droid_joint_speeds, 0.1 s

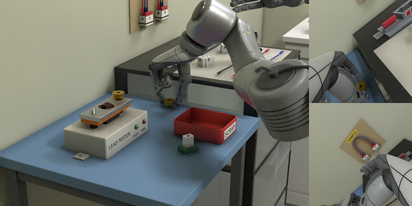R joints 11 43 9 130 60 -53 92, 611 -289 230, 34 93 -11, 92 -35 -14, 104, tips 9 -10 133, 25 112 135, 7 113 135, -11 113 131. L joints 64 12 -56 76 28 -80 61, 752 -70 19, 0 0 -100, -99 10 0, 13, tips 15 -31 134, 17 -71 135, 7 -48 68, -11 -46 60. Torso joints 640. Camera 343 1008 443, 36 -86 -35, -92 -38 -1

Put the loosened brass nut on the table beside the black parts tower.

[0.01, 0.00, 0.00, 0.00, 0.00, 0.00, 0.01, 0.00, 0.000, 0.000, 0.000, 0.000, 0.000, 0.000, 0.000, 0.000, 0.000, 0.000, 0.000, 0.000, 0.11, 0.14, 0.06, 0.12, 0.25, 0.02, -0.27, 0.83, -0.010, 0.040, 0.000, 0.000, -0.051, 0.000, 0.000, 0.000, 0.010, 0.000, 0.000, 0.000, -0.002]
